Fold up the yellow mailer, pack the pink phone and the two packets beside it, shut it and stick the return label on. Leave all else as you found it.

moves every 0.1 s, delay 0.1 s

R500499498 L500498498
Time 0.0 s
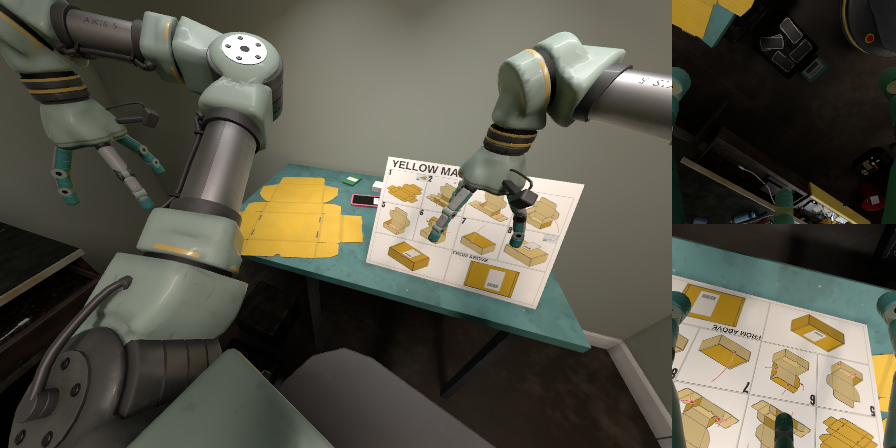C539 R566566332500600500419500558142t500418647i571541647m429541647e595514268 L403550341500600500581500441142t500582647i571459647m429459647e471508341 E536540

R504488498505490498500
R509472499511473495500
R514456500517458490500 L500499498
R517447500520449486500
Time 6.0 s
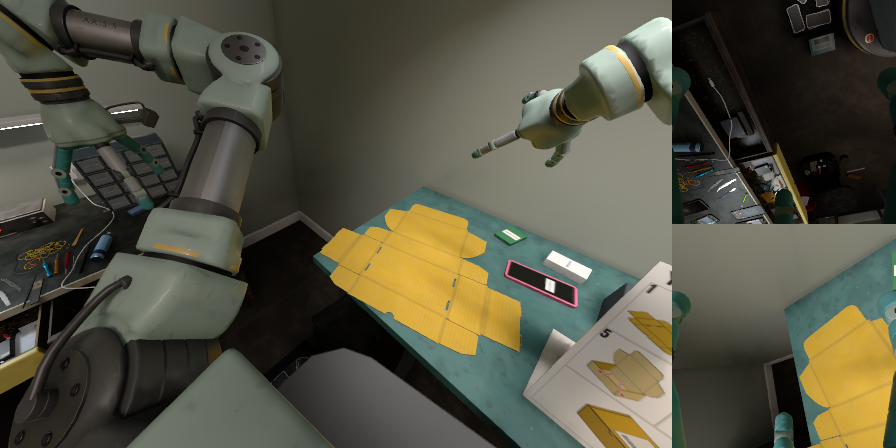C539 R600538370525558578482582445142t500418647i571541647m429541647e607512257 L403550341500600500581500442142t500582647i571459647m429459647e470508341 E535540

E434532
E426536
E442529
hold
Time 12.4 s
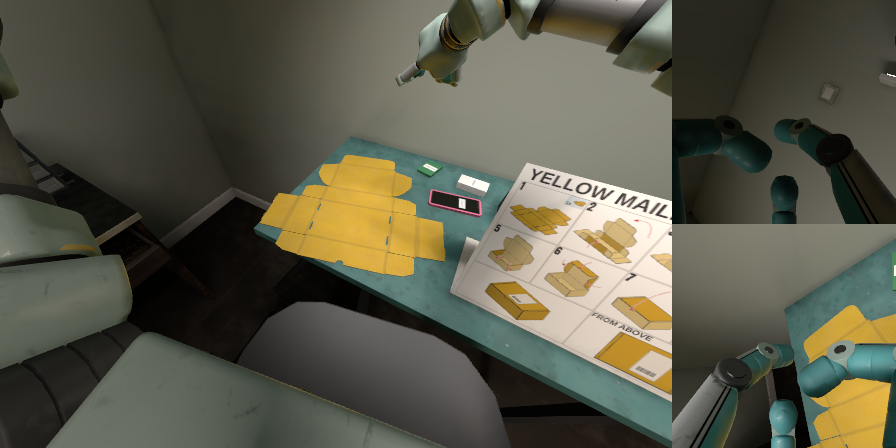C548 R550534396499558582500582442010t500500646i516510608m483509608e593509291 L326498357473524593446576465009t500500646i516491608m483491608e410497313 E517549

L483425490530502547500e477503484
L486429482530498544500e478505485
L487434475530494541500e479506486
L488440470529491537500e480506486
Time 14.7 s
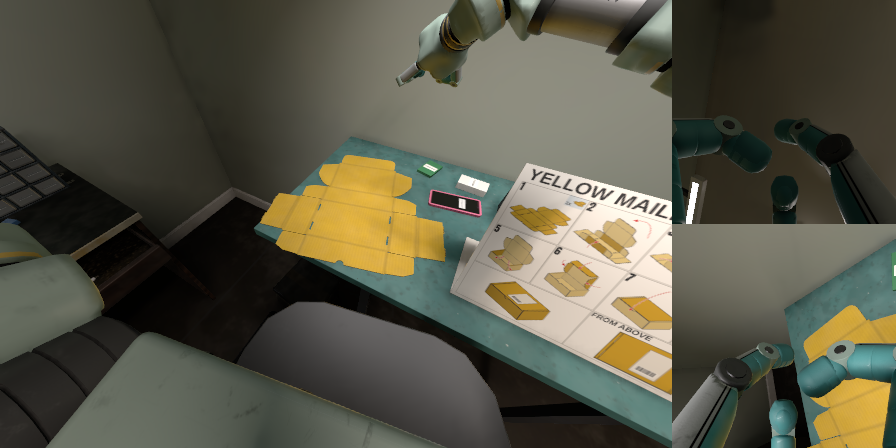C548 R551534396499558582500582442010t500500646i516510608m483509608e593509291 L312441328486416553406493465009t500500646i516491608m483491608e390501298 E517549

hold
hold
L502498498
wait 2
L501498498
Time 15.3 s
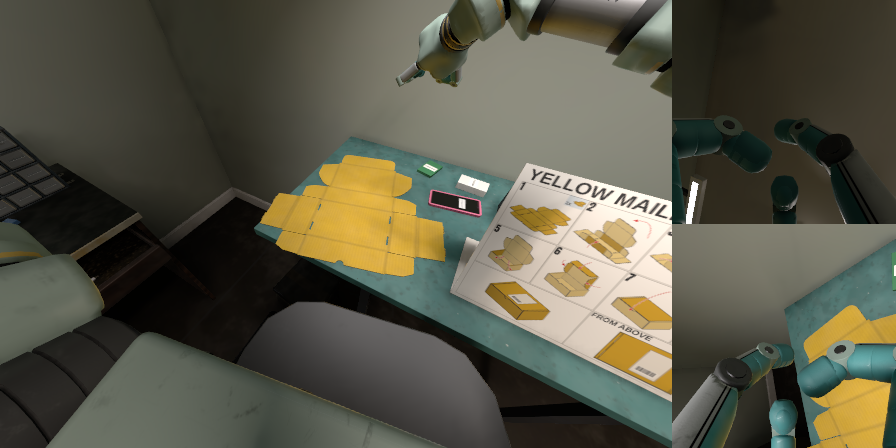C548 R551534396499558582500582442010t500500646i516510608m483509608e593509291 L313441328486416553406493465009t500500646i516491608m483491608e390501298 E517549

L500498498500500499500
L498498498499500498500
L496497498497500496500
L494496498496499494500
L492496497495499492500
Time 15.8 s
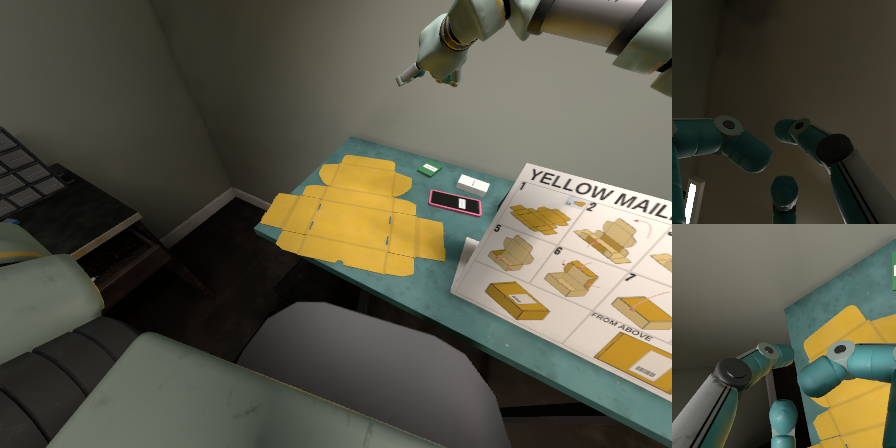C548 R551534396499558582500582442010t500500646i516510608m483509608e593509291 L312441328485417554406495465009t500500646i516491608m483491608e390501298 E517549

L490495496495498491500
L489494495494498489500e501502503
L487493494494496488500e501503505
L486492492494495487500e502503506
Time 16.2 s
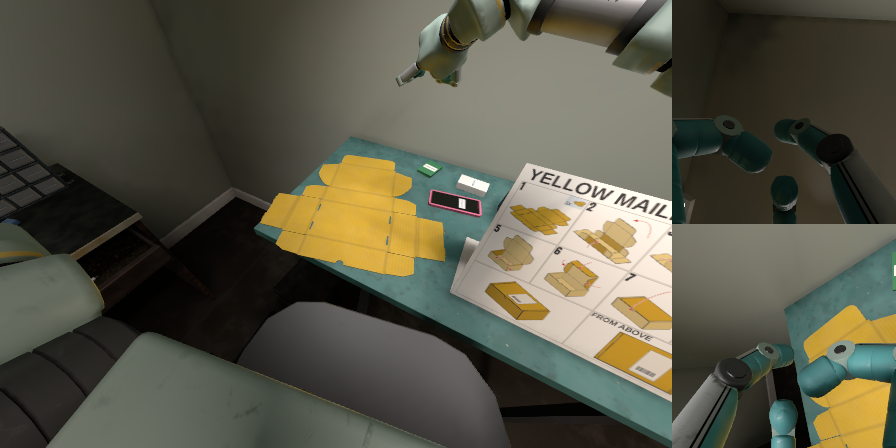C548 R551534396499558582500582442010t500500646i516510608m483509608e593509291 L308440328477422558407501464009t500500646i516491608m483491608e391500298 E517549

L485490490495493486500e503502506
L486487486496491485500e503502506
L486485483497489484500e503504507
L487482479498486485500e503505507
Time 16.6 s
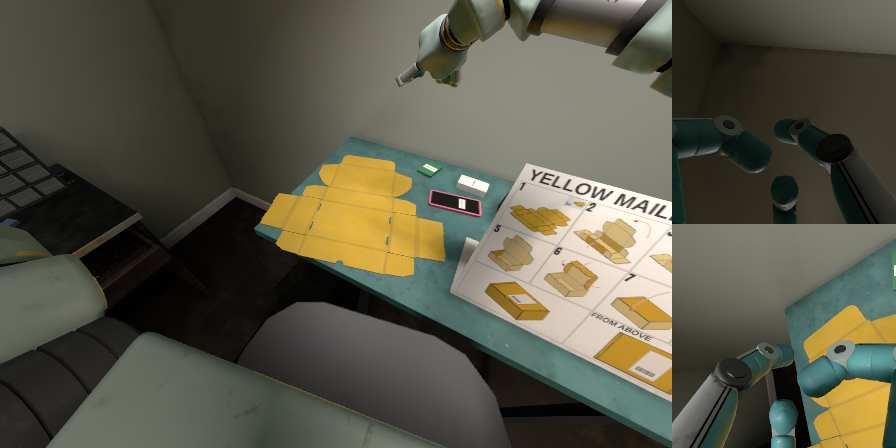C548 R551535396499558582500582442010t500500646i516510608m483509608e593509291 L303438326462431561410512458009t500500646i516491608m483491608e391500299 E517549

L488480475500484486500e502506508
L491478471502480488500e501508509
L494477468503477490500e499512510
L499475467504474493500e498517511
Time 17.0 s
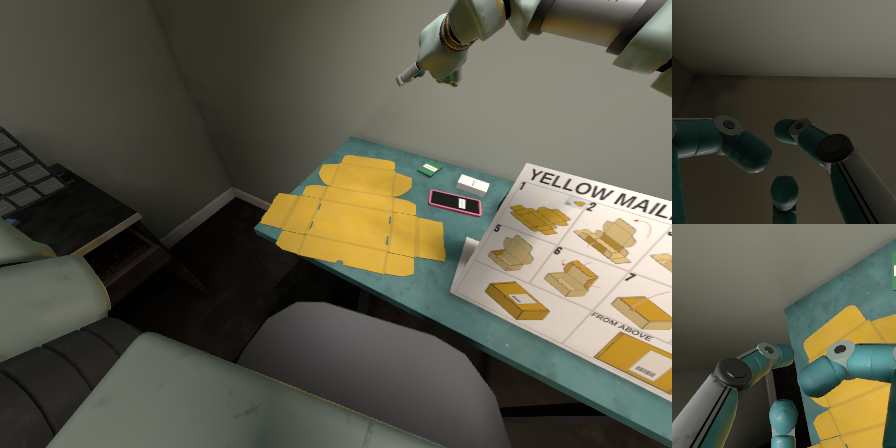C548 R551534396499558582500582442010t500500646i516510608m483509608e593509291 L298433319442440555421525444009t500500646i516491608m483491608e392501301 E517549

L505472467505472498500e494521510
L514469469506470504500e490526509
L525466474506469511500e487531508
L538464485504470518500e484536505
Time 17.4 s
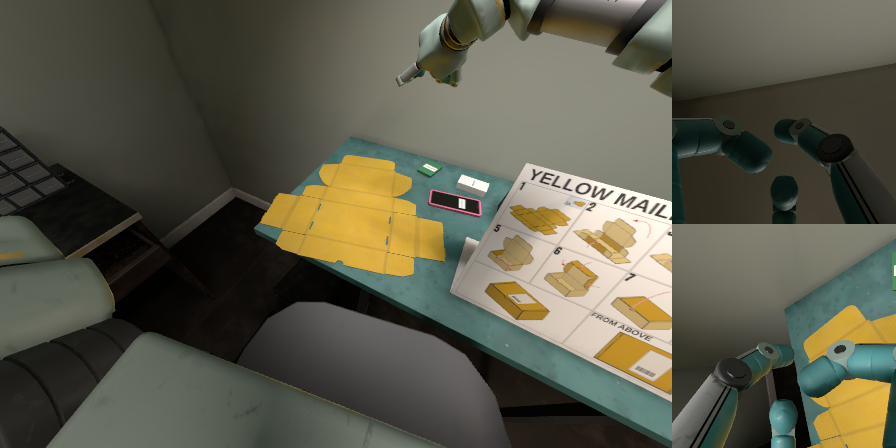C548 R550535396499558582500582442010t500500646i516510608m483509608e593509291 L297425309426441532442532425009t500500646i516491608m483491608e390506303 E517549

L553461500502472527500e482539502
L570462519498477535500e480540498
L586467542493482542500e479540494
L599479566488489547500
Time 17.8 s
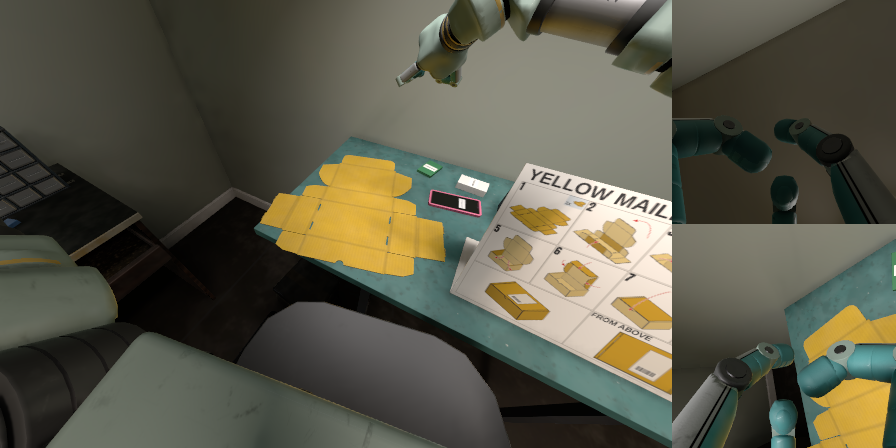C548 R550535396499558582500582442010t500500646i516510608m483509608e593509291 L311413306435424508462523411009t500500646i516491608m483491608e385518304 E517549

L606497587482497550500
L607519599476504551500e479533483
L603541602472510549500e480528480
L597560598468515546500e483523481
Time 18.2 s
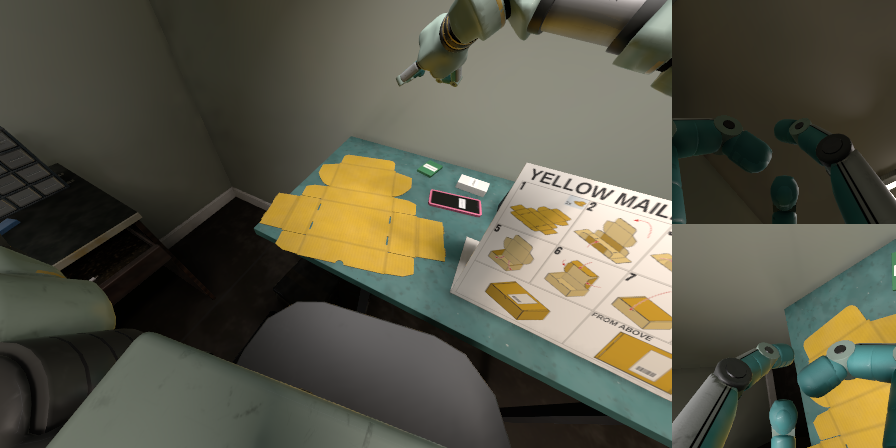C548 R550534396499558582500582442010t500500646i516510608m483509608e593509291 L344409330480404518466490407009t500500646i516491608m483491608e379529301 E517549

L593574589466519542500
L592584577465523539500
L595591566464526536500
L601596555462529534500
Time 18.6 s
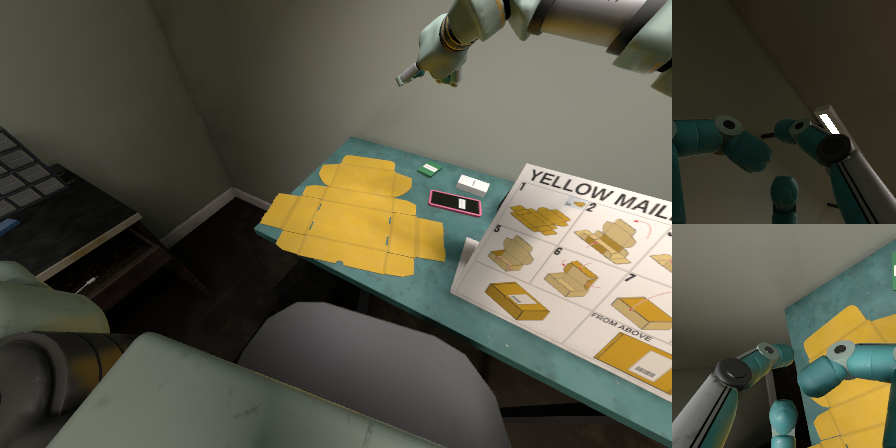C548 R550535396499558582500582442010t500500646i516510608m483509608e593509291 L376430361530418548466443425009t500500646i516491608m483491608e374536295 E517549

L609601546458531533500
L616606536454531532500
L620609527450529533500
L616609517448524533500
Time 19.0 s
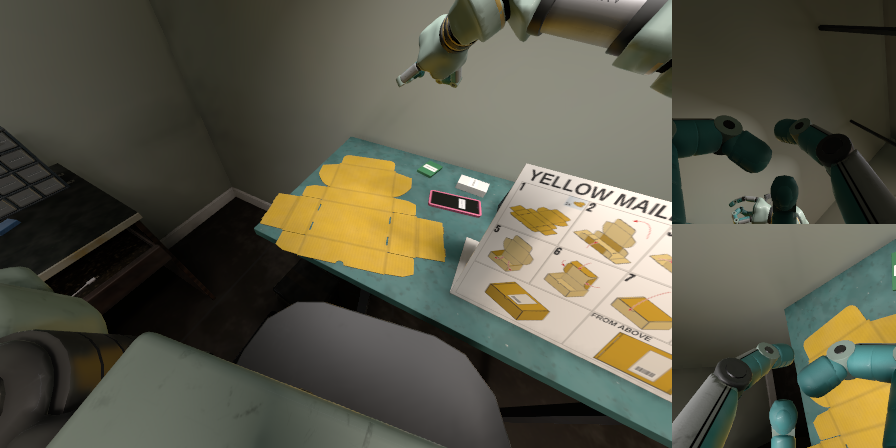C548 R551535396499558582500582442010t500500646i516510608m483509608e593509291 L410464379571461559476408468009t500500646i516491608m483491608e374538296 E517549

L605605509449516533500
L589598502452509532500
L574591497457502532500
L559582494461496531500
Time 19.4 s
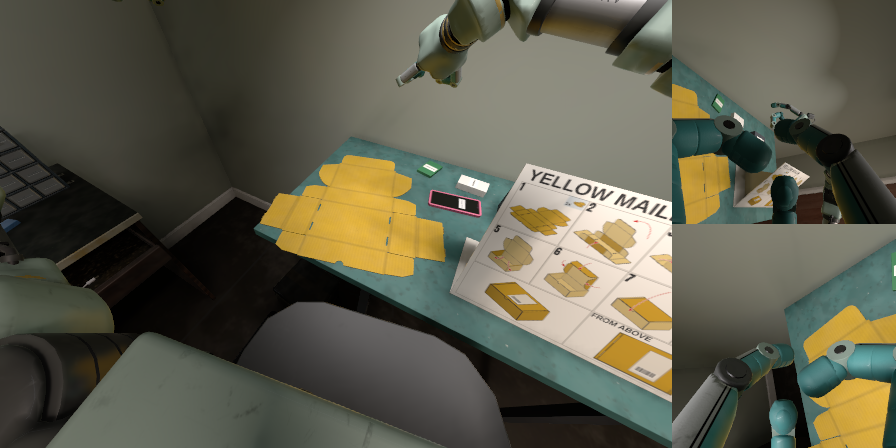C548 R550535396499558582500582442010t500500646i516510608m483509608e593509291 L445500383587519546509403525009t500500646i516491608m483491608e380534304 E517549

L547574492466491531500
L536565491471487530500
L527557490476485528500e528486523
L520549491480483526500
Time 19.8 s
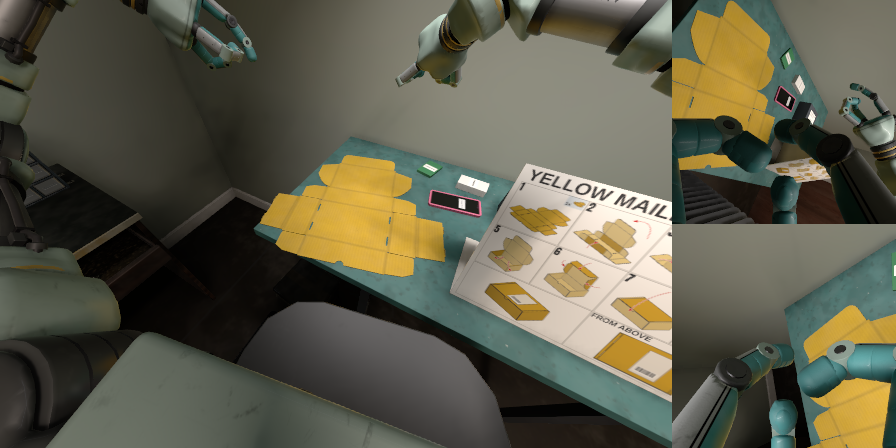C548 R550535396499558582500582442010t500500646i516510608m483509608e593509291 L462527381570562534534428561009t500500646i516491608m483491608e388529312 E517549

L514542492484482524500
L510535493488481522500
L507528493492482520500
L505523493494483518500e521490513
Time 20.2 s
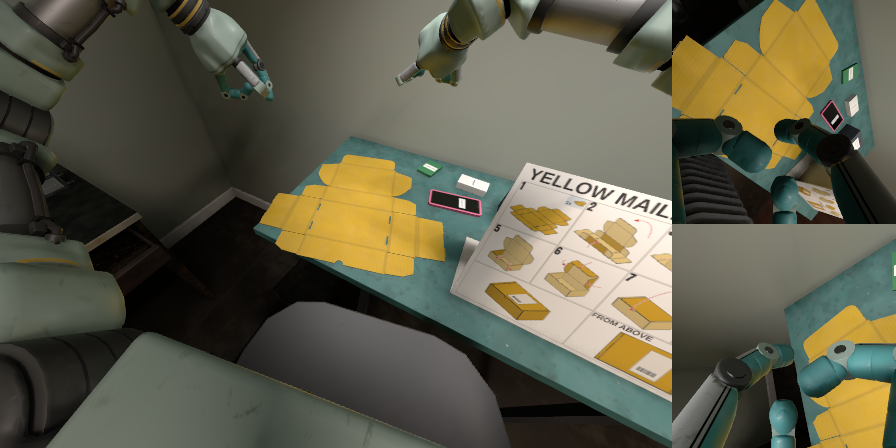C548 R550534396499558582500582442010t500500646i516510608m483509608e592509291 L466542379544585530537452580009t500500646i516491608m483491608e395525317 E517549

L503518494496484516500e520491512
L502514496498486514500e518494511
L501511496499487511500
L501507497500490509500
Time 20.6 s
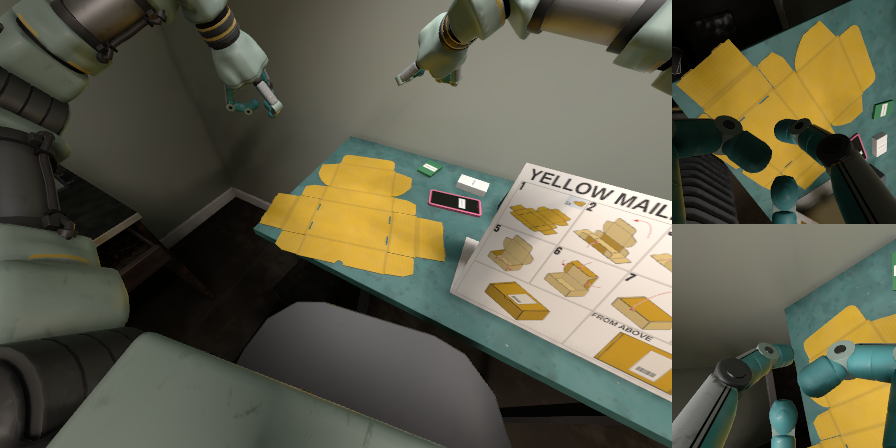C548 R550534396499558582500582442010t500500646i516510608m483509608e592509291 L466550377521592531529463588009t500500646i516491608m483491608e401522321 E517549

L501505497500492507500
L500503497500494505500
L500501498501496503500
hold
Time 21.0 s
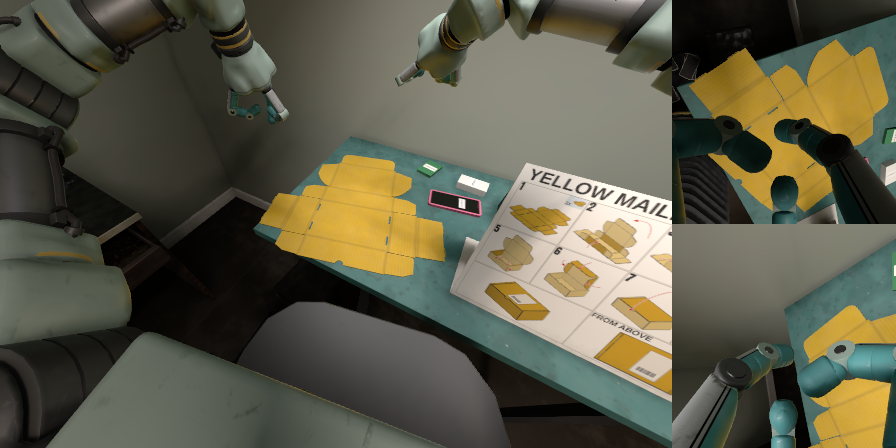C548 R550534396499558582500582442010t500500646i516510608m483509608e592509291 L466552377510594533523466591009t500500646i516491608m483491608e404520322 E517549

hold
L501498498
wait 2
R501500498 L501499498
R501505498e498509502 L501505499e503508503
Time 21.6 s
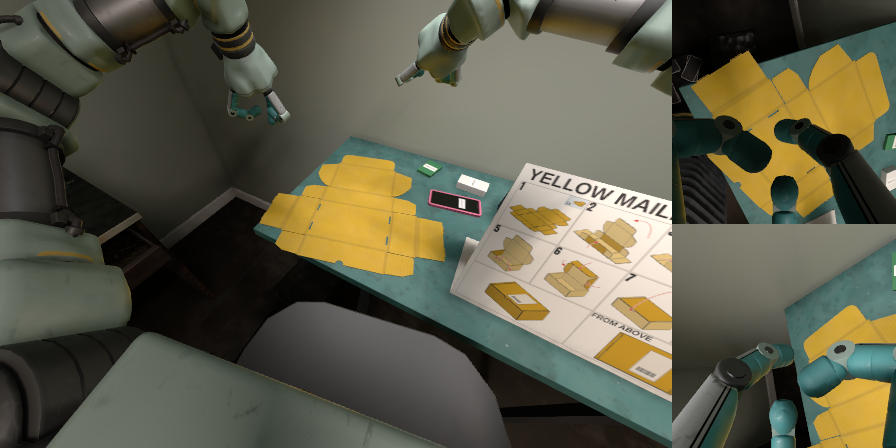C548 R550534396499558582500582442010t500500646i516510608m483509608e592509291 L466552377508594534522465591009t500500646i516491608m483491608e404520322 E517549

R501514498e498518502 L501513499e503516503
R501523498e498527502 L501523499e503526503
R501529499e499532502 L501529499e503531502
R501530499e499533502 L501530498e502531502
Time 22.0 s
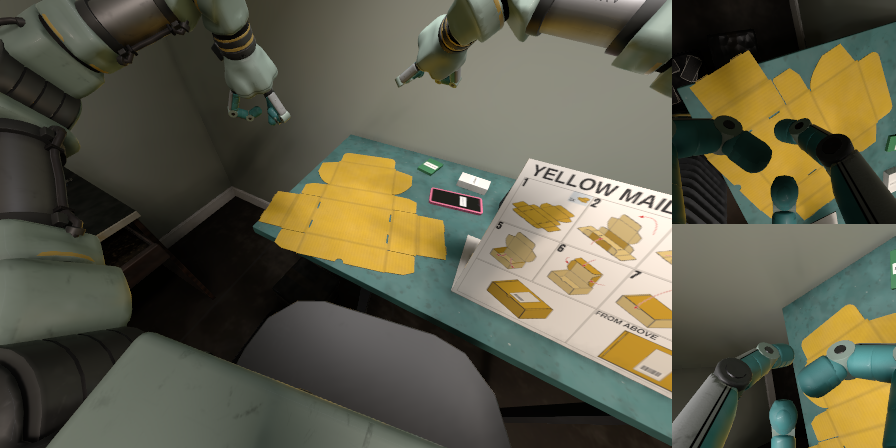C548 R550535396499558582500582442010t500500646i516510608m483509608e592509291 L466553377508594534522465591009t500500646i516491608m483491608e404520322 E517549

R501525498e498530502 L501526498e503528502
R501517498e498523502 L500517498e503520501
hold
hold
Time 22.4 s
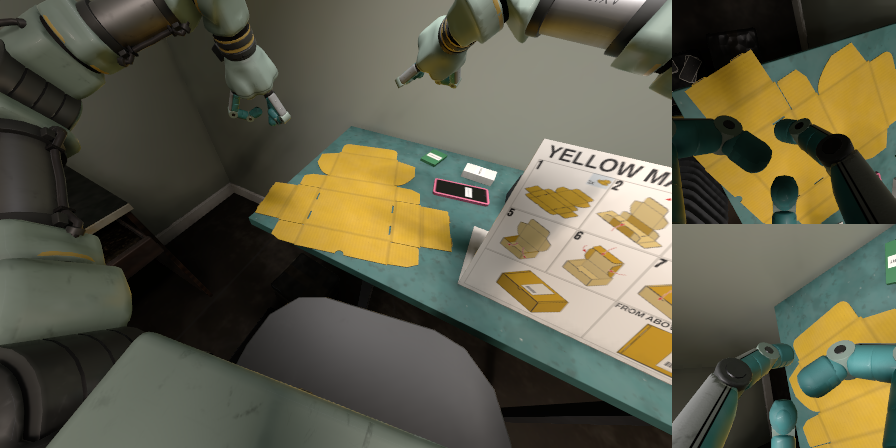C548 R550535396499558582500582442010t500500646i516510608m483509608e592509291 L466553377508594534522465591009t500500646i516491608m483491608e404520322 E517549

hold
R500499498
hold
hold
R507513484495505499500 L503513510502500500500
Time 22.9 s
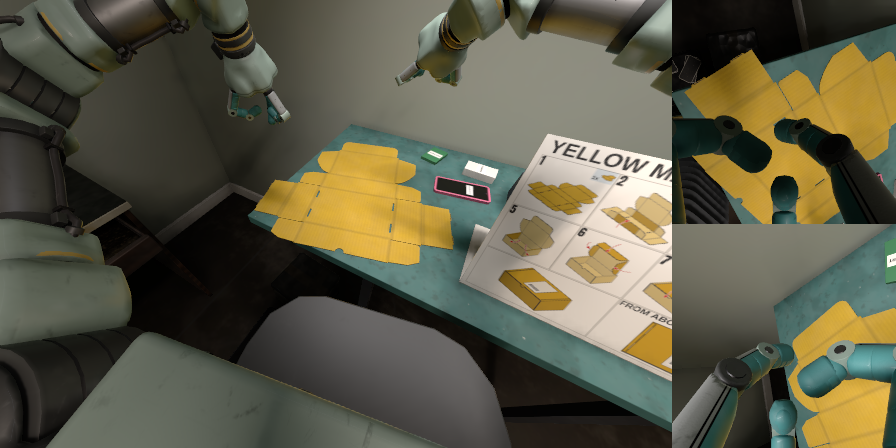C548 R550534396499558582500582442010t500500646i516510608m483509608e592509291 L466552377508594534522465591009t500500646i516491608m483491608e404520322 E517549

R514527469490510498500 L506527520505500499500
R521540457487515496500 L507541528506500499500
R523544453486517495500 L507547529507500499500
R523545453486518494500 L506551525506500499500
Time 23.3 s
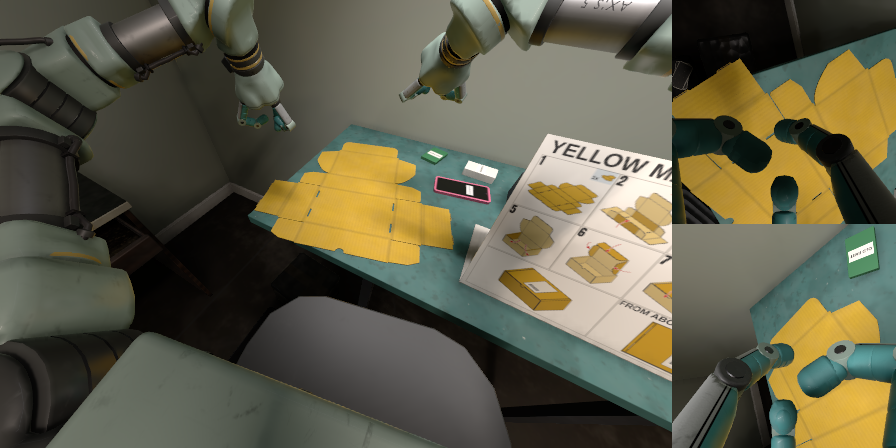C548 R554543387509565576496576435010t500500646i516510608m483509608e594508289 L467561383509592538522461590009t500500646i516491608m483491608e405524324 E517549

R522546453486519494500 L505555519505500499500
R521547454487519493500 L504558513504500499500
R520550457488518493500 L503556509503500499500
R517555465490515494500 L502541504
